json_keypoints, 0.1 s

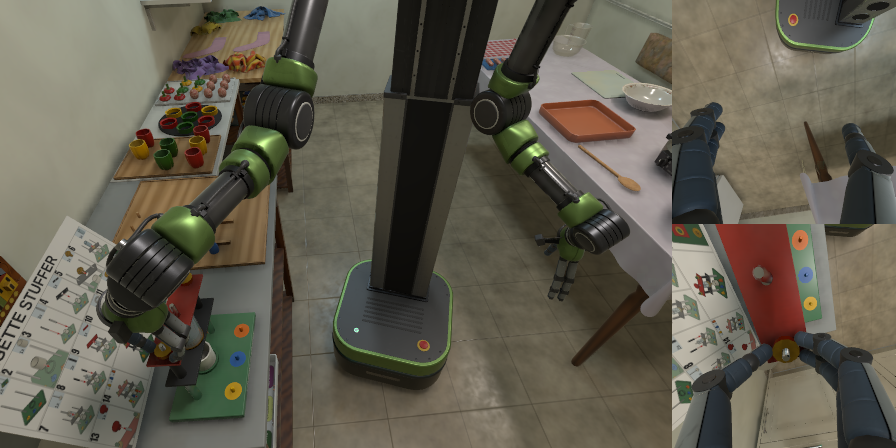R 688 -368 229, 0 0 -100, -15 99 0, 26, tips 0 -21 144, 12 20 146, -12 24 148. L 171 390 24, 0 0 -100, -100 0 0, 126, tips 0 75 145, 12 -74 147, -12 -74 147. Base. Camera 896 3 809, -68 -19 -70, -26 97 -2
{"right": {"points": [688.2, -368.1, 349.0, 691.4, -390.6, 229.0, 684.4, -345.1, 229.1], "thumb": [0.0, -21.2, 143.8], "index": [11.5, 19.7, 145.8], "middle": [-11.5, 24.2, 147.6]}, "left": {"points": [170.4, 390.2, 144.0, 97.5, 389.7, 23.9, 243.6, 390.2, 24.0], "thumb": [0.0, 75.2, 145.4], "index": [11.5, -74.1, 146.5], "middle": [-11.5, -74.1, 146.5]}, "base": [0.0, 0.0, 0.000]}

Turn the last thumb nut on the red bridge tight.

{"right": {"points": [688.2, -367.7, 359.1, 691.3, -390.0, 239.0, 684.4, -344.8, 239.1], "thumb": [0.0, -21.2, 143.7], "index": [11.5, 18.3, 146.1], "middle": [-11.5, 24.3, 147.6]}, "left": {"points": [170.4, 390.1, 144.0, 97.6, 389.6, 23.8, 243.7, 390.1, 24.1]}, "base": [-0.2, 0.1, 0.000]}
